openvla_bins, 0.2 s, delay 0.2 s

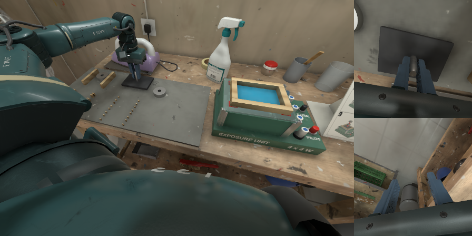R 449 235 154, 1 64 77, -42 -69 59, 50. L -189 -198 658, 0 65 76, -97 -19 16, 13. Base. Head 36 50. Camera 432, 0 -64 -77

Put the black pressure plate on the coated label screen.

128 128 128 128 128 128 116 148 119 101 128 128 128 0 128 128 128 128 128
